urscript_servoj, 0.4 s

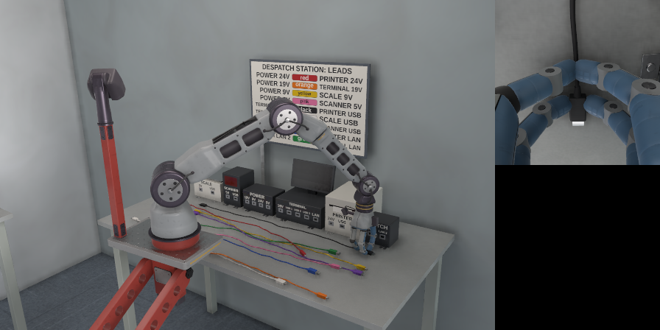R joints 50 57 81 0 43 -40, 692 -502 814, -1 1 -100, 98 -17 -1, 0, tips 18 -6 144, 18 4 142, -18 13 146, -18 -14 146. Torso joints 441. Base. Camera -838 -1025 1661, 80 52 -31, 54 -84 -4
servoj([0.8697, 0.9958, 1.4106, -0.0008, 0.7436, -0.6949])
rq_move(255)
set_thumb([0.018, -0.006, 0.144])
set_index([0.018, 0.004, 0.142])
set_middle([-0.018, 0.013, 0.146])
set_ring([-0.018, -0.014, 0.146])
set_torso([0.441])
set_base([0.000, 0.000, 0.0000])

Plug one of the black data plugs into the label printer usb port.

servoj([0.8604, 0.8853, 1.4645, -0.0018, 0.7995, -0.8414])
set_thumb([0.018, 0.009, 0.136])
set_index([0.018, -0.017, 0.130])
set_middle([-0.018, -0.018, 0.129])
set_ring([-0.018, 0.017, 0.129])
